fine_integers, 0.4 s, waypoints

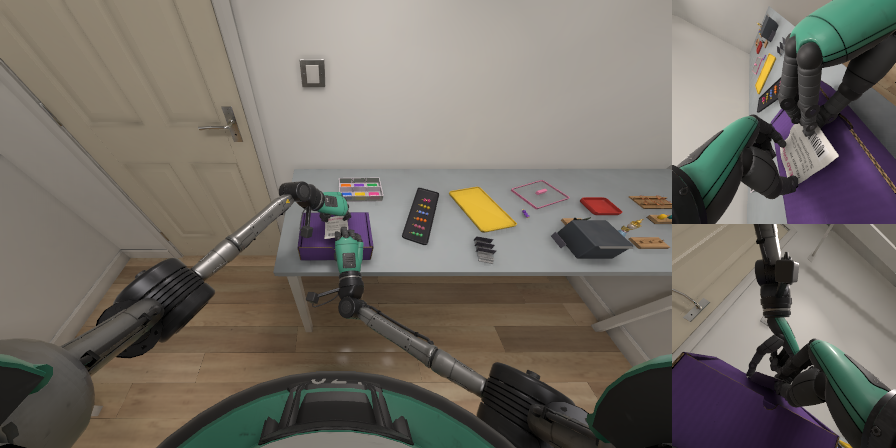R 508 -10 101, 90 9 -42, 42 0 91, 0, tips 15 40 124, 22 50 126, 5 50 125, -12 47 122, -28 49 109. L 585 0 90, 38 1 -93, -12 99 -4, 31, tips 12 -14 124, 15 -76 126, 6 -43 74, -10 -40 66, -22 -39 60. Base. Head 0 48. Camera 82 0 641, 66 0 -75, 0 -100 0
50788,-1027,10073,14931,15873,10543,0,1534,4022,12404,2157,5039,12568,463,4993,12511,-1246,4698,12188,-2780,4942,10943,58474,-18,8962,-1777,27503,-249,3059,1161,-1411,12448,1475,-7592,12555,635,-4348,7442,-998,-4022,6624,-2159,-3901,6003,0,0,0,0,8384

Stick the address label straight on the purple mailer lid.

50967,-937,9935,14951,15908,10538,0,1476,4888,12096,2055,4427,12364,426,4793,12386,-1246,4691,12188,-2782,4936,10942,58567,48,7417,-1728,27610,376,1467,1510,-2741,12259,1568,-6512,12392,636,-4346,7139,-998,-4022,6324,-2059,-3901,5703,-1,6,0,6,8381
